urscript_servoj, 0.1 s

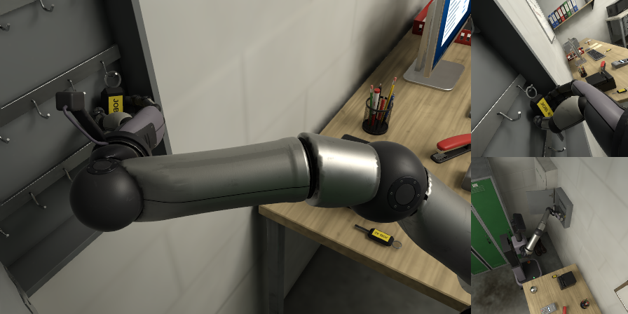R joints 139 -14 54 47 77 100 -2, 606 7 547, 96 -23 -16, -25 -96 -15, 29, tips 13 16 104, 17 59 105, 4 57 105, -11 55 101. Torso joints 766. Camera 181 286 868, 47 -58 -66, -81 -58 -6
servoj([2.4185, -0.2528, 0.9414, 0.8275, 1.3411, 1.7482, -0.0303])
rq_move(162)
set_thumb([0.013, 0.016, 0.104])
set_index([0.017, 0.059, 0.105])
set_middle([0.004, 0.057, 0.105])
set_ring([-0.011, 0.055, 0.101])
set_torso([0.766])

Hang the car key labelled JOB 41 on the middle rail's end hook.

servoj([2.4169, -0.2510, 0.9401, 0.8320, 1.3399, 1.7464, -0.0261])
rq_move(209)
set_thumb([0.015, 0.031, 0.101])
set_index([0.018, 0.050, 0.103])
set_middle([0.003, 0.052, 0.103])
set_ring([-0.011, 0.053, 0.101])
